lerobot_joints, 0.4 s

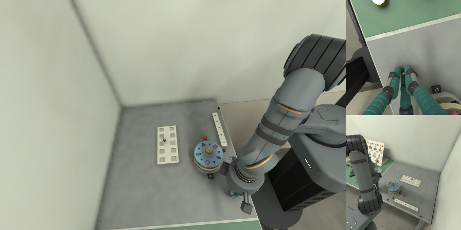R joints 12 -55 25 134 -7 25 98, 412 152 21, 0 0 -100, 87 49 0, 12. Torso joints 747. Base. Camera 597 338 711, 3 -67 -74, -100 5 -9
{"j1.pos": 11.7, "j2.pos": -54.8, "j3.pos": 24.7, "j4.pos": 133.9, "j5.pos": -6.6, "j6.pos": 24.6, "j7.pos": 97.9, "grip.pos": 9, "t1.pos": 747.4, "forward.pos": 0.0, "left.pos": 0.0, "turn_left.pos": 0.0}

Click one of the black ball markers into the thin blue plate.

{"j1.pos": 12.9, "j2.pos": -52.7, "j3.pos": 17.5, "j4.pos": 132.1, "j5.pos": -9.2, "j6.pos": 35.1, "j7.pos": 89.9, "grip.pos": 5, "t1.pos": 747.5, "forward.pos": 0.0, "left.pos": 0.1, "turn_left.pos": 0.0}
